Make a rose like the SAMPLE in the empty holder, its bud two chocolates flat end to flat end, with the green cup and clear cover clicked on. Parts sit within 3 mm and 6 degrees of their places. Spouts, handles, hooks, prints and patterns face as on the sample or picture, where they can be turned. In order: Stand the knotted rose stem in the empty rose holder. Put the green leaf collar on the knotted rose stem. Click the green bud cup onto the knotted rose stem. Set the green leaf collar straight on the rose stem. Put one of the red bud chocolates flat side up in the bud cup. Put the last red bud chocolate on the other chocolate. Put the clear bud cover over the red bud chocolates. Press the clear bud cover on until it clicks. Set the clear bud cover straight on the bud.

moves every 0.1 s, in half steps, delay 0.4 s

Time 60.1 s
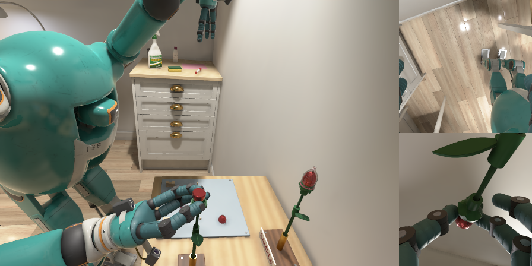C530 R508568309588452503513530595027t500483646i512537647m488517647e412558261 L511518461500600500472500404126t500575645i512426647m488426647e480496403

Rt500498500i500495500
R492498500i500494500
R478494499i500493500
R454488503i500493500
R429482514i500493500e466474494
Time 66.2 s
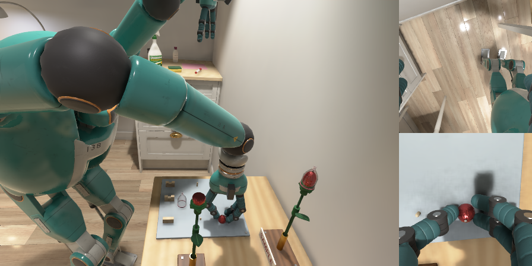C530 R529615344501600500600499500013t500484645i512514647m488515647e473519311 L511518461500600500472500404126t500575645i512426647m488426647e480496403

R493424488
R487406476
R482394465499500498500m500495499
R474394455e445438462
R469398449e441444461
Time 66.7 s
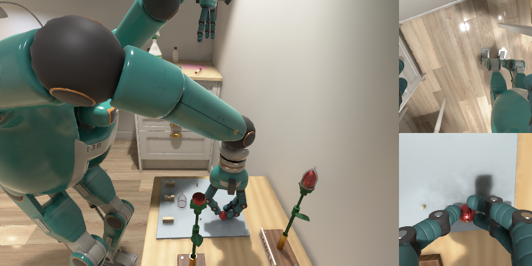C530 R528609344502600500600498500009t500486645i512509645m488515646e471515310 L511519461500600500472500404126t500575645i512426647m488426647e480496403

R468400445500500498500e438452458
R465406438e434460458
R462408433498500500500e435472454
R460414433498500500500e438490448
R464428436
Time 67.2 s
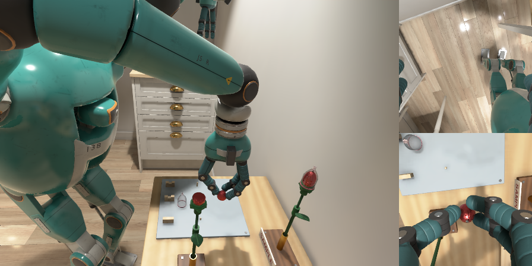C530 R522582334503600500600497500008t500486645i512509645m488515647e458499301 L511518461500600500472500404126t500575645i512426647m488426647e480496403

R467450441
R477476460
R486504480
R496510493
hold
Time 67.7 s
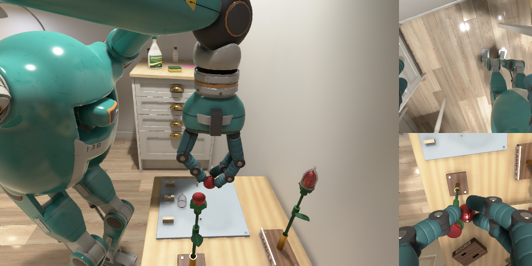C530 R512559317505600499600495500008t500486645i512509645m488515647e441493288 L511519461500600500472500404126t500575645i512426647m488426647e480496403

hold
hold
R500502502488500497500
R500502502477500494500e506496508
R501500504467500492500
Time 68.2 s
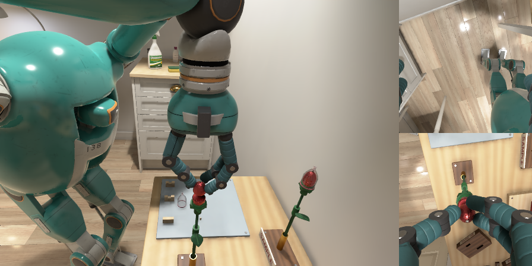C530 R508557311505600499600495500008t500486645i512509645m488515647e436494284 L511518461500600500472500404126t500575645i512426647m488426647e480496403

R499500504461502491500e516490520
R499500506459500490500
R499502506461500491500e522488528
R501502504467500492500
R501502502473500494500e522496522
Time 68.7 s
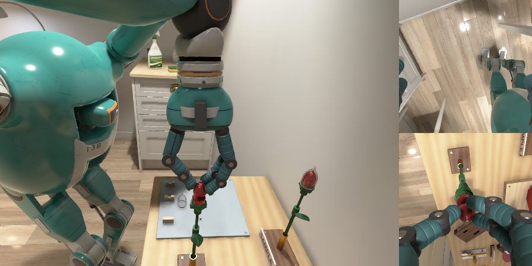C530 R508557311508598481600492501008t500486645i512509645m488515647e438493286 L511518461500600500472500404126t500575645i512426647m488426647e480496403

R500500500484500496500
hold
hold
hold
R500500500510500502500
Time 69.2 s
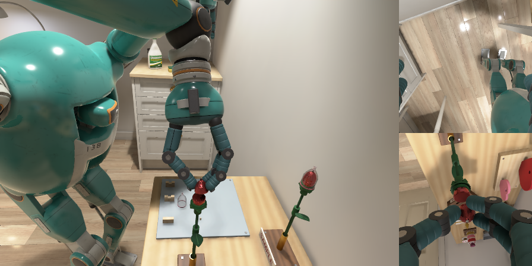C530 R508557312515586452599485504008t500486645i512509645m488515647e443490293 L511518461500600500472500404126t500575645i512426647m488426647e480496403

R500498500521500505500
R499496498532500505500
R497496495534500506500
R499496498532500505500
R500498498526500504500
R500498500516500504500
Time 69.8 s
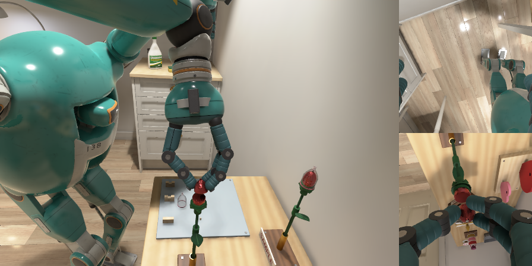C530 R508557312513590458599487503008t500486645i512509645m488515647e442491291 L511519461500600500472500404126t500575645i512426647m488426647e480496403

hold
R500500500500500500500m500494498
hold
hold
R500506500499500496500
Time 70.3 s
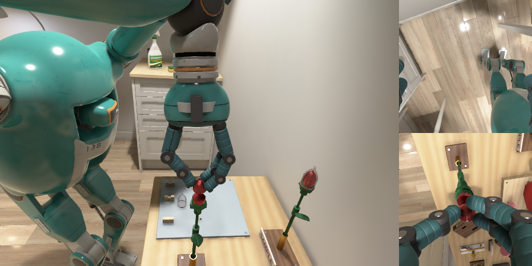C530 R508556312510598481600490500008t500486645i512509645m488515647e438495285 L511518461500600500472500404126t500575645i512426647m488426647e480496403

R500514502497500493500
R500518502
R500516500
R500512500
R500508500
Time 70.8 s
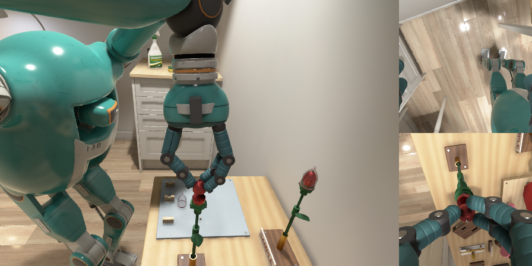C530 R508557312512597481599488500008t500486645i512509645m488515647e438495284 L511518461500600500472500404126t500575645i512426647m488426647e480496403

hold
hold
hold
R501500496507500504500
R503500495516500510500
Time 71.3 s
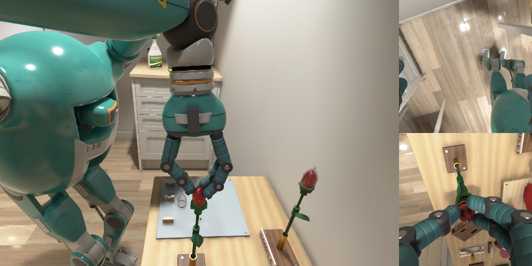C530 R508560312513597480599487500008t500486645i512509645m488515647e438496284 L511518461500600500472500404126t500575645i512426647m488426647e480496403

R504500493520500513500
R503500495518500510500
R503500497511500507500
hold
hold
hold
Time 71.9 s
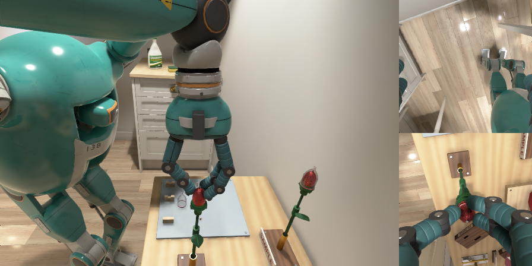C530 R508560311507599490600493499008t500486645i512509645m488515647e438498282 L511518461500600500472500404126t500575645i512426647m488426647e480496403

hold
hold
hold
hold
hold
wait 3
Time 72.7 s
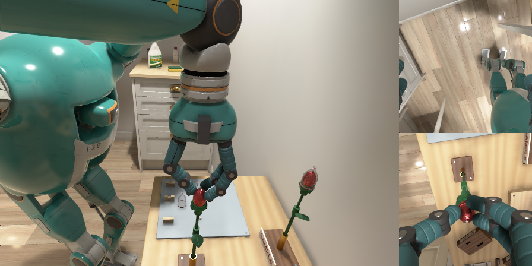C530 R509560311504600494600496499008t500486645i512509645m488515647e439499282 L511518461500600500472500404126t500575645i512426647m488426647e480496403

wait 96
Rt500502500m500496498
Rt500501500m500499500
Rt500499500i500501500m500501500
Rt500498500i500503500m500503500
R500502500t500496500i500504500m500504500
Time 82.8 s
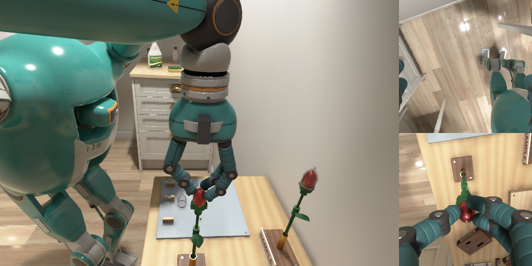C530 R509560311504600494600496499008t500486645i512509645m488515647e439499282 L511518461500600500472500404126t500575645i512426647m488426647e480496403

Rt500494500i500508501m500505500
Rt500493500i500510501m500505500
Rt500494500i500509501
hold
Ri500503501
